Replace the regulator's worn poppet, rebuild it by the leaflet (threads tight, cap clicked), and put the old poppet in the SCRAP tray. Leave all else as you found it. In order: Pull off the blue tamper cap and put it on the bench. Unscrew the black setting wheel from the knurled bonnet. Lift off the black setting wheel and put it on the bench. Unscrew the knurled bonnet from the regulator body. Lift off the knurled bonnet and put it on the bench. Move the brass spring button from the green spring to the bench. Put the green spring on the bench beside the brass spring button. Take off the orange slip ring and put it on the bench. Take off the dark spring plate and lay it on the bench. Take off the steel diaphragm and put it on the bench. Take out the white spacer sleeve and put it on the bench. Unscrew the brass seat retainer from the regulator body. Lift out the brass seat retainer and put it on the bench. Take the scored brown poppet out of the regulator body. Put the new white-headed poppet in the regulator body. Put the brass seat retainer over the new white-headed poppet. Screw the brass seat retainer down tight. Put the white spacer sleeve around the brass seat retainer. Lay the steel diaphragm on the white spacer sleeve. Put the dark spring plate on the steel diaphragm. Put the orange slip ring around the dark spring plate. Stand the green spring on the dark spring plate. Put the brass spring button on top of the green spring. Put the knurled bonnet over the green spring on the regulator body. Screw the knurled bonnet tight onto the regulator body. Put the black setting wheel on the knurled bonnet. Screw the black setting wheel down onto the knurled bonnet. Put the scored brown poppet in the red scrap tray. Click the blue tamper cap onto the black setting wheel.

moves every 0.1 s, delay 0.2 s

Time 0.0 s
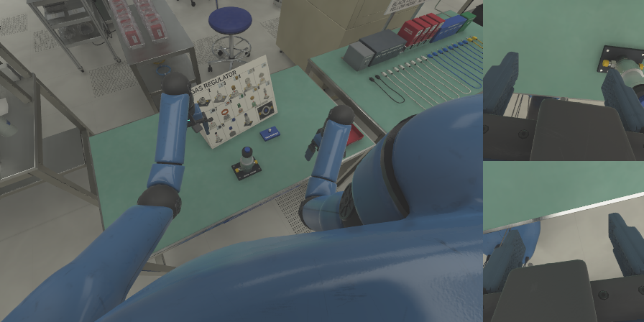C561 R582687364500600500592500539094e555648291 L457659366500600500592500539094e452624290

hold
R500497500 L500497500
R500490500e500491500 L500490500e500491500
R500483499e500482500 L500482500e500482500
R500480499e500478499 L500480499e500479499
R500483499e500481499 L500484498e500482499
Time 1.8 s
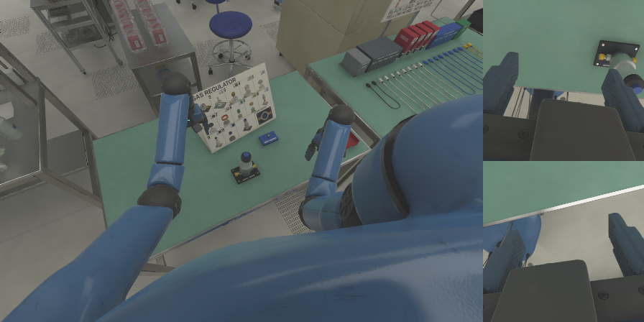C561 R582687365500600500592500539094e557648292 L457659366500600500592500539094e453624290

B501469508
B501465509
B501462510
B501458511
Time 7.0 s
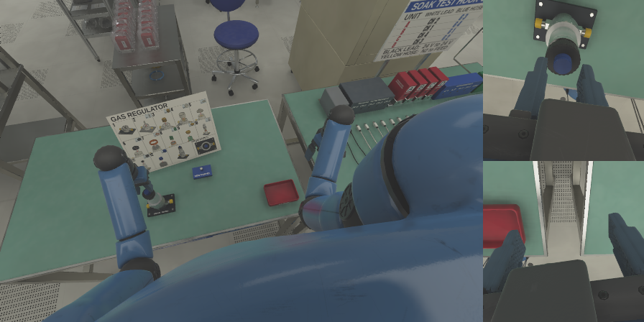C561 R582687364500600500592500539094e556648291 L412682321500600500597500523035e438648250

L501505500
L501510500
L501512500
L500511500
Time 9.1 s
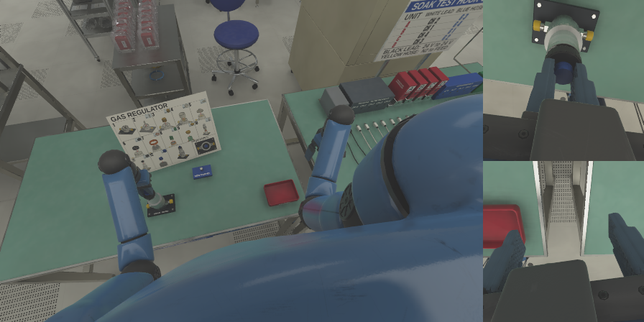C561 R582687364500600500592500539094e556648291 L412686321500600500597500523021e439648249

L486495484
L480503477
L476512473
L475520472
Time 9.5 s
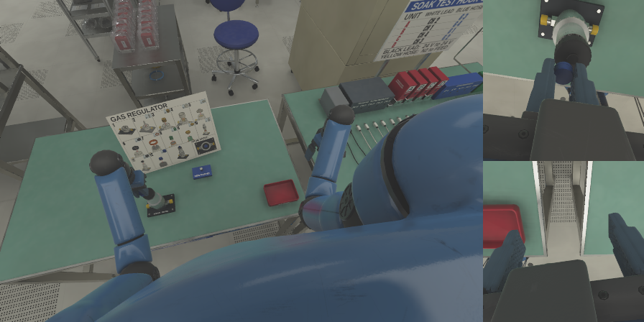C561 R582687364500600500592500539094e555648291 L408684316500600500597500523021e438649245

L475526471
L475530472
L475531472
L475531472
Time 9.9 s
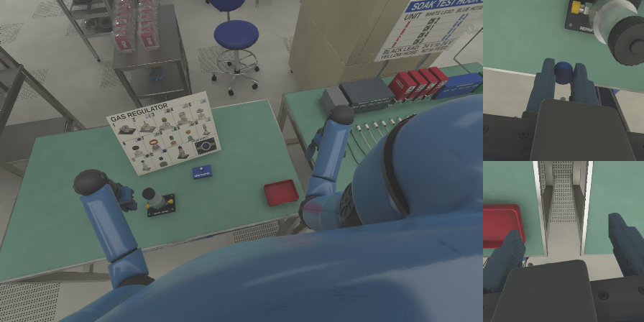C561 R582687364500600500592500539094e556648291 L397693304501600500597499523021e439650237

L476532472
L479532476
L484531482
L491530489
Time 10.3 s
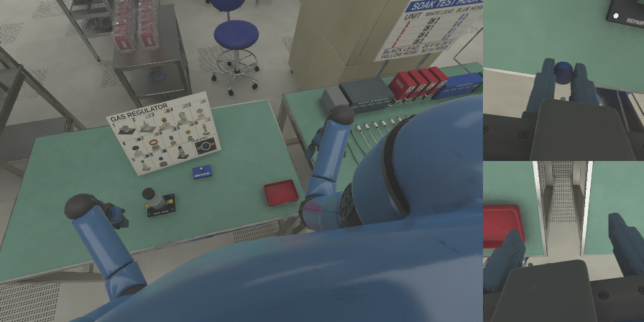C561 R582687364500600500592500539094e556648291 L386708292501600500597499523021e440651233

L497528496
L499522499
L499515500500500501500
L500508500
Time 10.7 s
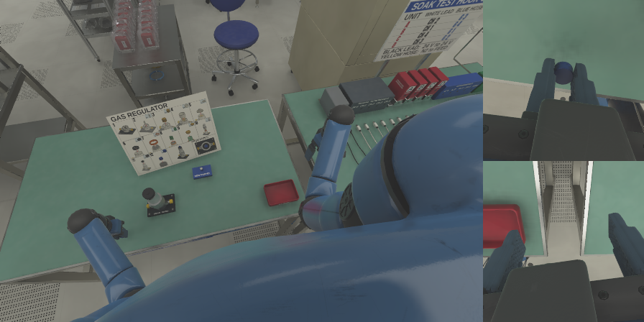C561 R582687364500600500592500539094e556648291 L383721288500600500597500522021e439651233

hold
hold
hold
hold
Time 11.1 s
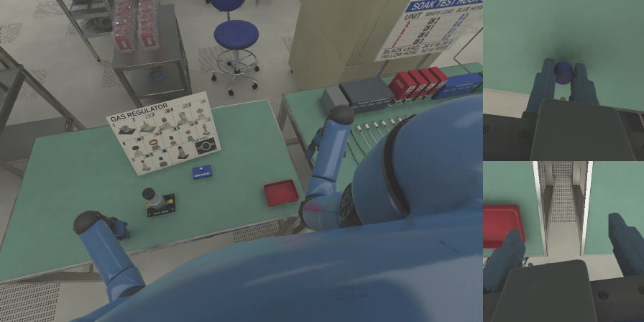C561 R582687364500600500592500539094e556648291 L383724288500600500597500522021e439651233

L500505500
L500510501
L500509501
L500506500500501500536
hold
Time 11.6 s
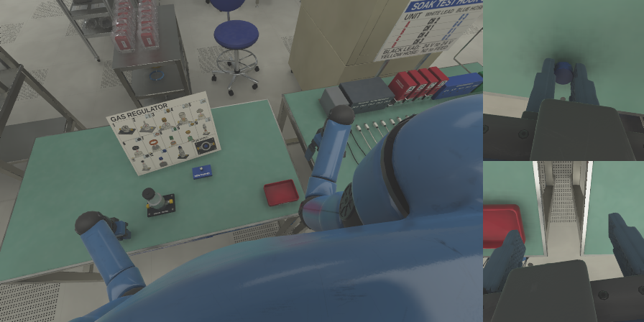C561 R582687364500600500592500539094e555648291 L383727288500600500597500523021e439651234

hold
L500500500
hold
hold
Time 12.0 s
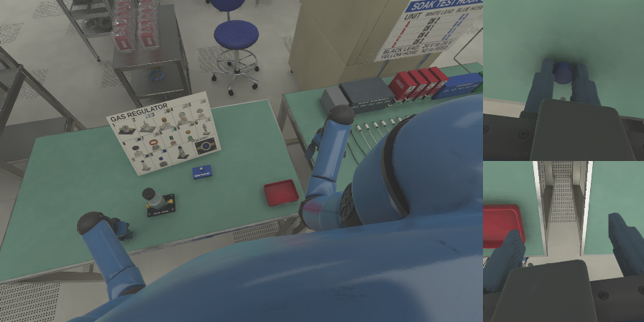C561 R582687364500600500592500539094e555648291 L383728288500600500598500522038e438651234

L500499500
L500494500500503500500
L500488500500507500500
L501478500500512500500
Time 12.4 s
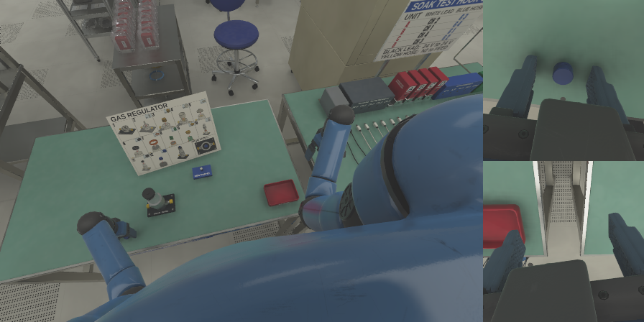C561 R582687364500600500592500539094e556648291 L383727288500600500598500521057e439651234

L503469503500517500500
L509464510500518500500
L515462517500518500500
L521462523500519500500
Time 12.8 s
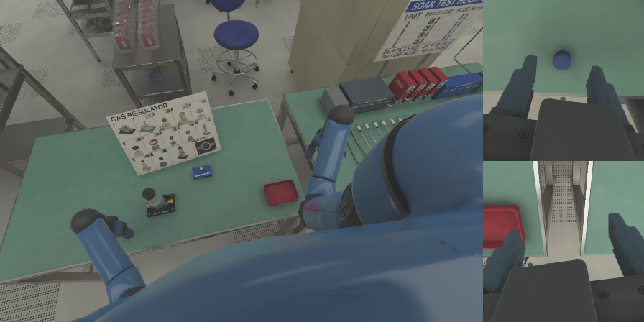C561 R582687364500600500592500539094e556648291 L384714290499600500600501497057e440651233

L524462528500519499500
L525462529499518499500
L526463530499518500500
L526466529500518500500
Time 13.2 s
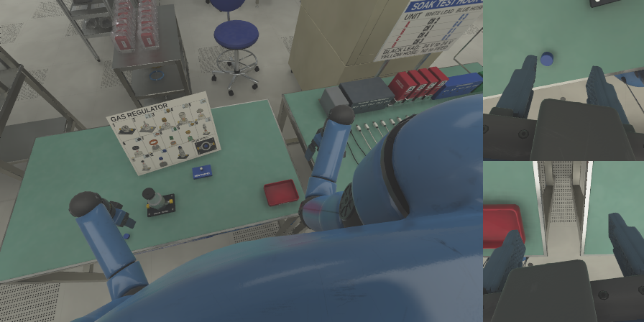C561 R582687364500600500592500539094e555648291 L393699300500600500596500473057e439651236

L526471528500518499500
L525481529500519499500
L524491528500519499500
L520500522500518499500
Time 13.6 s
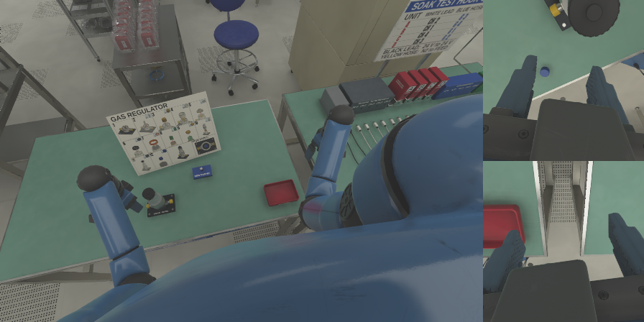C561 R582687364500600500592500539094e555648291 L404686312499600500585501447057e438649245

L514506516500517500500
L507512509501515500500
L502516503501512499500
L501515499500509499500
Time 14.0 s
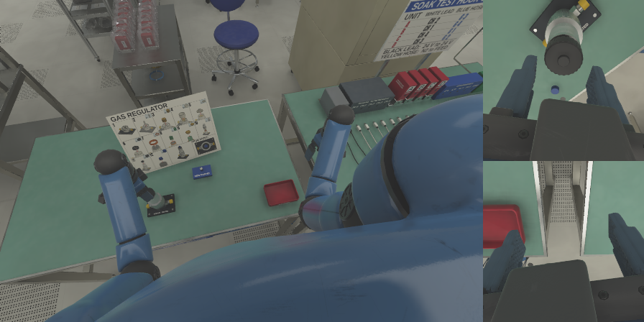C561 R582687364500600500592500539094e555648291 L412687321499600499567500426057e439648249

L500510499500507500500
L500505500
hold
L500500500500501500500
